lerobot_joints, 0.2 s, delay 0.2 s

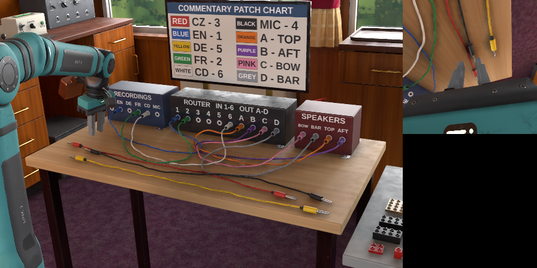R joints -33 -3 109 12 68 -68, 522 357 85, -2 22 -98, -99 -12 -1, 24. Camera -292 -977 648, 64 68 -36, 71 -70 -5
{"j1.pos": -33.4, "j2.pos": -2.7, "j3.pos": 109.0, "j4.pos": 12.1, "j5.pos": 68.0, "j6.pos": -67.8, "grip.pos": 22}

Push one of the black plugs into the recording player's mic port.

{"j1.pos": -34.2, "j2.pos": -2.5, "j3.pos": 109.2, "j4.pos": 12.8, "j5.pos": 68.1, "j6.pos": -70.0, "grip.pos": 22}
